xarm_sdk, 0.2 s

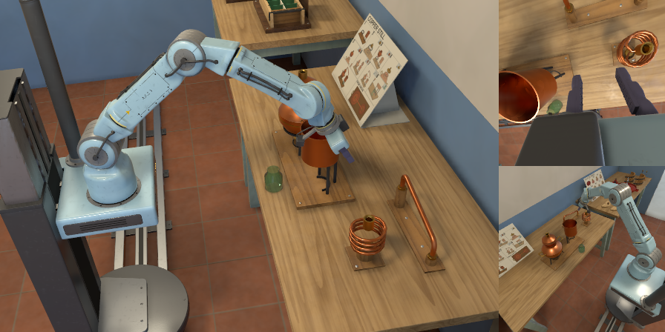R 728 -182 269, 50 0 -86, -1 -100 0, 46. Base. Camera 327 -1340 1176, 9 78 -62, 99 -16 -6
arm.set_servo_cartesian([727.6, -182.4, 268.7, -179.9, -30.3, -0.6])
arm.set_gripper_position(538)
base.move(0.0, 0.0, 0.0)

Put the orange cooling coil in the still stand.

arm.set_servo_cartesian([735.7, -223.7, 240.1, -180.0, -30.4, -0.6])
arm.set_gripper_position(573)
base.move(0.0, 0.3, 0.0)
